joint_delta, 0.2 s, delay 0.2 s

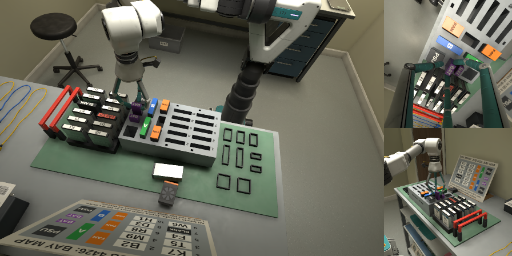R joints 109 86 -96 122 96 -99 37, 434 -465 968, -2 0 -100, 100 -1 -2, 32, tips 0 -20 198, 22 10 199, -22 10 199. Torso joints 311. Base. Camera 870 -250 1538, -56 -1 -83, -16 98 10

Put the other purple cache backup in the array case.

R492503496503492510499501t500494501i500502500m500502500 B500500500
